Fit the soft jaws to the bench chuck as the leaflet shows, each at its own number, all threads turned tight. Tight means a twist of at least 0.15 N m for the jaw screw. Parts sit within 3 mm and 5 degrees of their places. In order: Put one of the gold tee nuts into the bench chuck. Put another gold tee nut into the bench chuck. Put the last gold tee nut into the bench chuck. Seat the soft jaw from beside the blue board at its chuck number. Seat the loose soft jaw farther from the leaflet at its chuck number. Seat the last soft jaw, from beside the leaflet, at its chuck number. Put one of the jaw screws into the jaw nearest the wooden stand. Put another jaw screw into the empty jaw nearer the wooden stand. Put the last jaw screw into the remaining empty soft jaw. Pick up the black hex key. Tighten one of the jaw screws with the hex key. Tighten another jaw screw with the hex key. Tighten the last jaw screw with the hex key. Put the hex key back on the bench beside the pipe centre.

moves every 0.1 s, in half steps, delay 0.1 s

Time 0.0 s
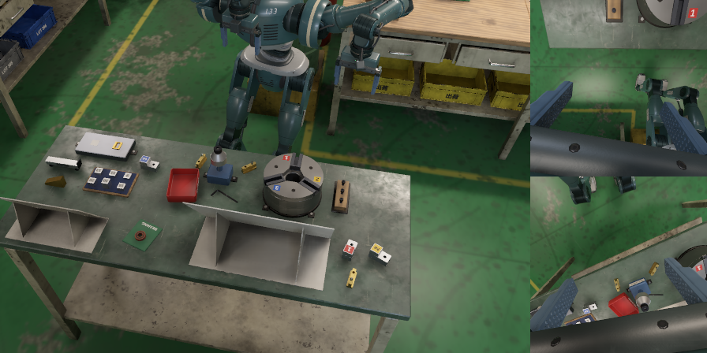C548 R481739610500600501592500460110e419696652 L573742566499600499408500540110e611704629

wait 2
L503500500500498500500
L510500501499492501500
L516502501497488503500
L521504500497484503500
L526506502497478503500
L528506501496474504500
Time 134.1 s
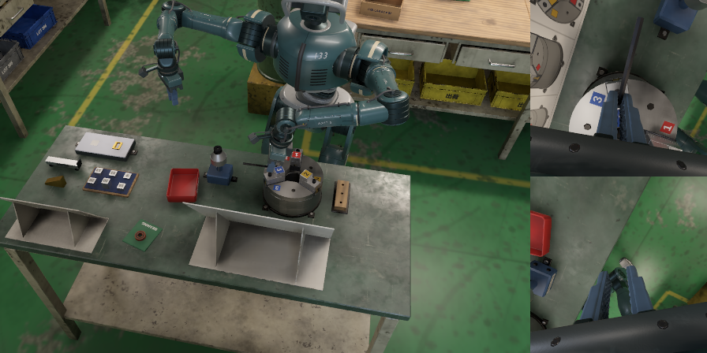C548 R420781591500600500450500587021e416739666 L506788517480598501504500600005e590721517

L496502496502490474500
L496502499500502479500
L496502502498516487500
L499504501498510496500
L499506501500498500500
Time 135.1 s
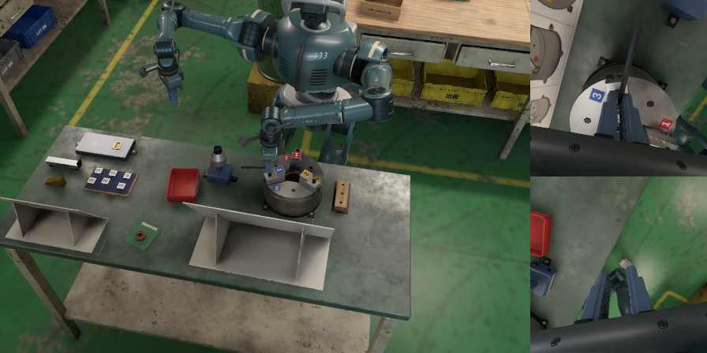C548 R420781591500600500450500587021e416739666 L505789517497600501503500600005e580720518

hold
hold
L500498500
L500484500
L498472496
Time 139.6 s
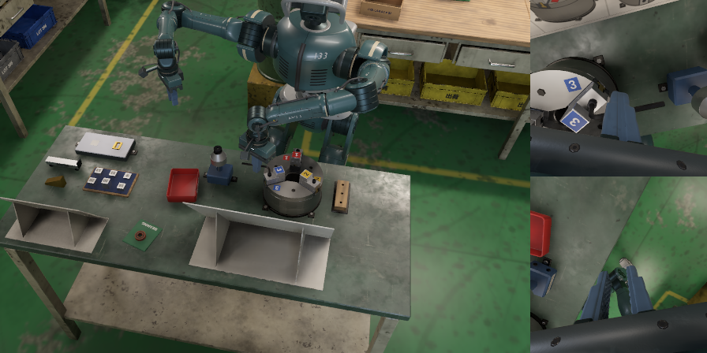C548 R420781591500600500450500587021e416739666 L495789519498600498420500560000e569716522

L574500546500482500500
L587500511500482500500
L581500471501482501500
L562500438501482499500
L524502417501484499500e527512492
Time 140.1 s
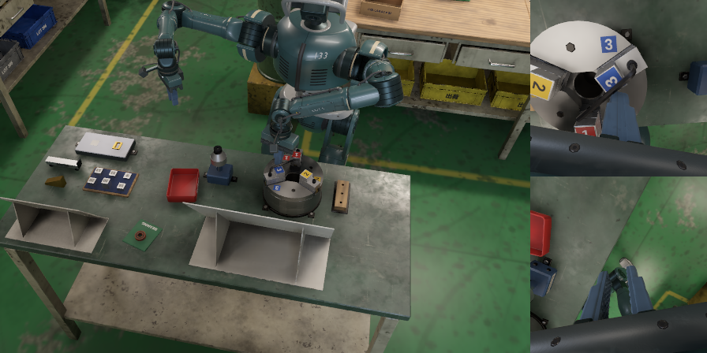C548 R420781591500600500450500587021e416739666 L514789523497600497411499545000e584710522

L487502413501482499500e487516494
L449502432500482500500e449518497
L424502458499482499500
L415502498499482499500
L420500535500482500500
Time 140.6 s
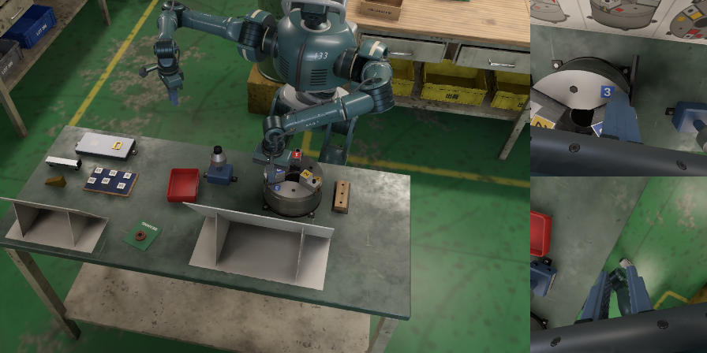C548 R420781591500600500450500587021e416739666 L505789506499600497405499530000e578714520

L445500569499482501500e449488521
L479500586499482501500e478472521
L524498584500486500500e513464512
L557498565500488500500e543464504
L579500532e568470497
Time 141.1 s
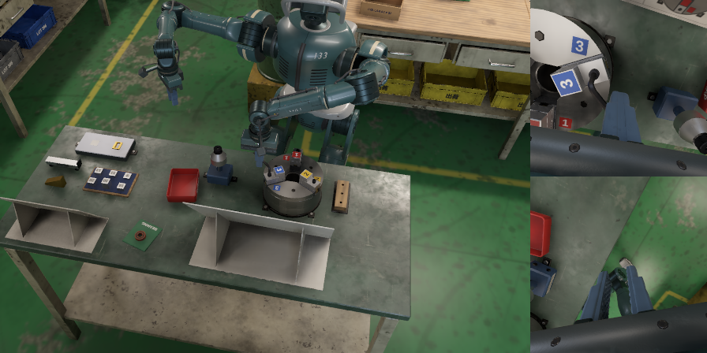C548 R420781591500600500450500587021e416739666 L499789524499600497401499516000e568711525

L588500496e579484491
L573500458e574500487
L550500430e556512486
L515500421e519520488
L485502427e487522491
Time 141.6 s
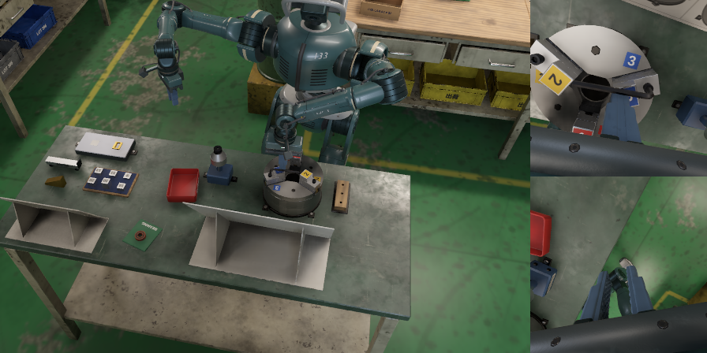C548 R420781591500600500450500587021e416739666 L517789517498600497401499513000e586708523

L463502445
L454500464
L454500480
L459500492
L473500497
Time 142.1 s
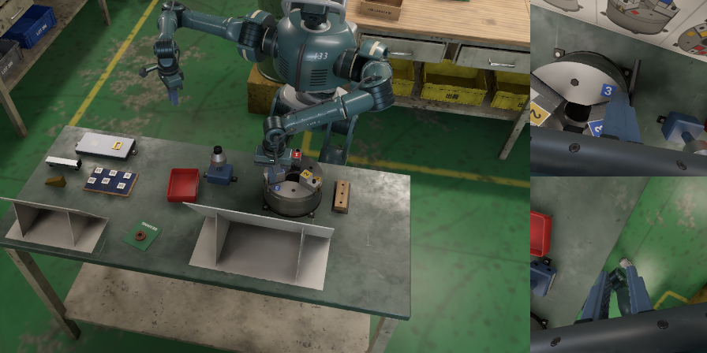C548 R420781591500600500450500587021e416739666 L507790506499600497401500514000e578713521

hold
hold
hold
L503496497
L513492495
L518476498
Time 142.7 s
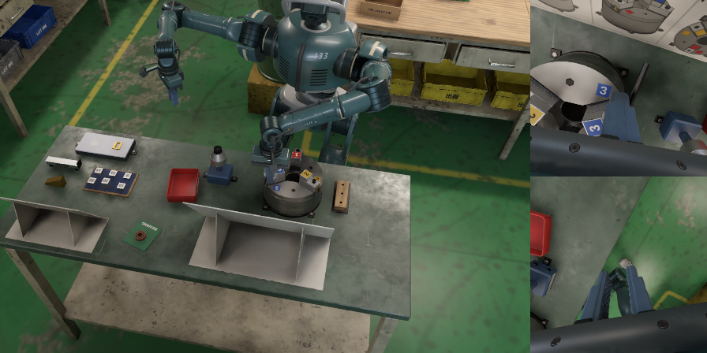C548 R420781591500600500450500587021e416739666 L506789506499600497401500514000e576714521

L519466506500500500526
L505470521503506500500e509478508
L490486537503514500500
L484496545504518498500
L484500545504516498500
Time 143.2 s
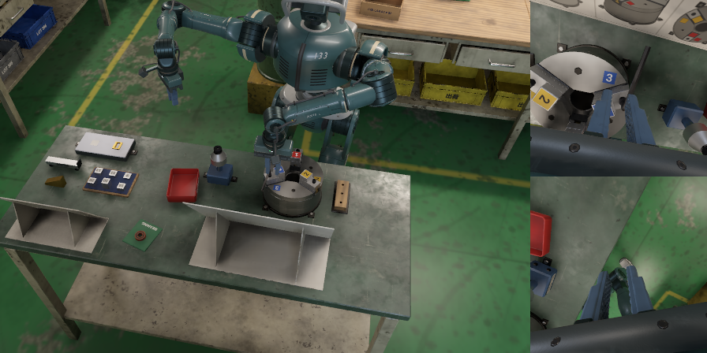C548 R420781591500600500450500587021e416739666 L507783511499600498402499520023e579710522

L491502527501510499500
L496502510
hold
hold
L499512499501498501500
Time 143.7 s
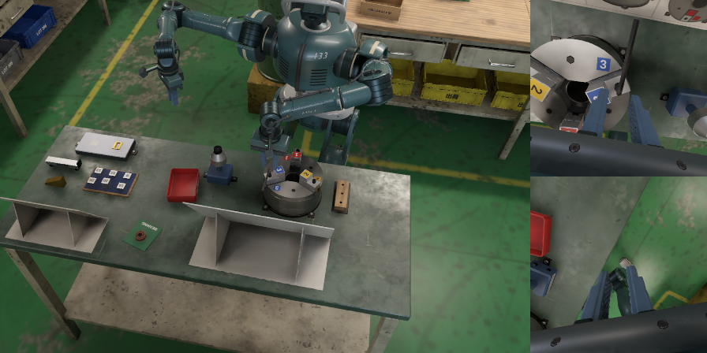C548 R420781591500600500450500587021e416739666 L506784516500600499404500526026e577709523

L499524499501496501500
L500530497
L500528500
L500518500
hold
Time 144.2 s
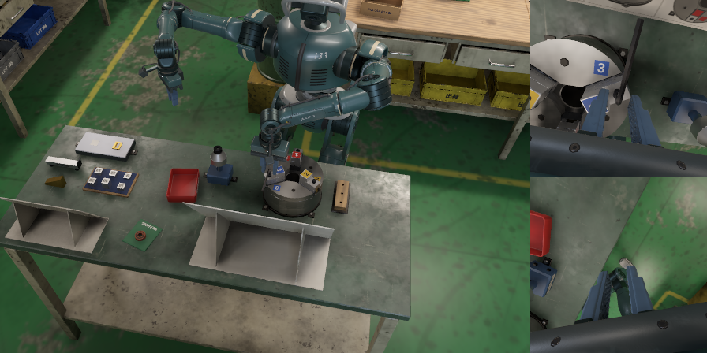C548 R420781591500600500450500587021e416739666 L505790516499600500403499525026e577712522

L500502500
L500500500500500500474
L500500500
hold
hold
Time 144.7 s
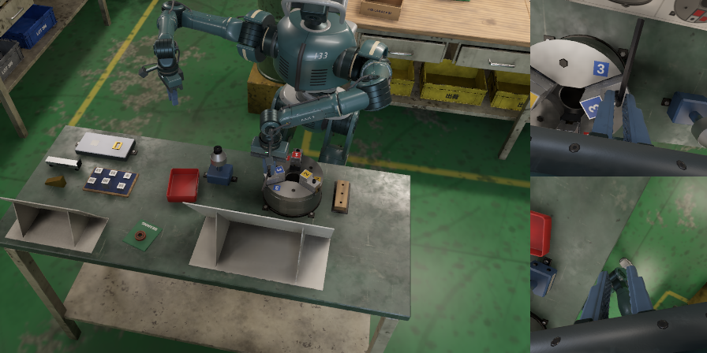C548 R420781591500600500450500587021e416739666 L505790515499600500403499525008e576713522

hold
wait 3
L500490500
L500478500
L500462500
L504454498e508476510
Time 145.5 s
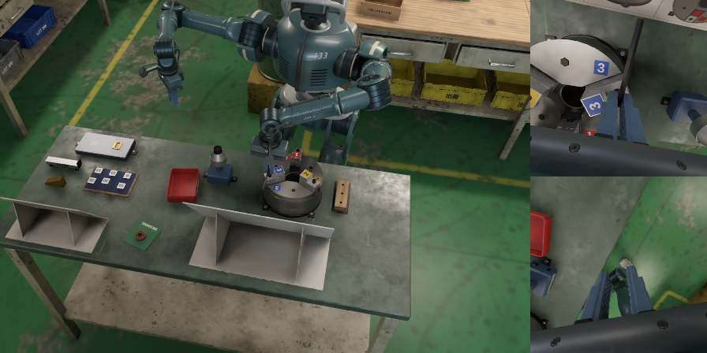C548 R420781591500600500450500587021e416739666 L505788516499600500403499525006e577712522

L527448494499510499500e530472508
L556450489499518499500e558474504
L590464482497522500500e592484500
L614484476497522500500e613498500
L621504474499524501500e622512503
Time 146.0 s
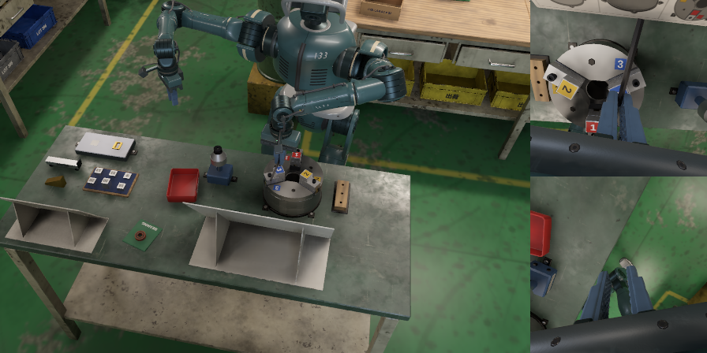C548 R420781591500600500450500587021e416739666 L516776514499600499406500535006e589706523

L612518478499522501500e611520506
L580528486499520499500
L542530492499516499500
L515520498
L504506498
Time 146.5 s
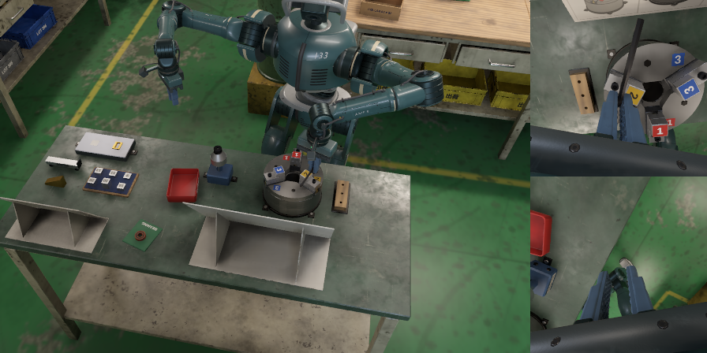C548 R420781591500600500450500587021e416739666 L540781509498600498415500552006e613711524

L500500500
hold
hold
hold
L503508503489500506500
L503518506479500514500
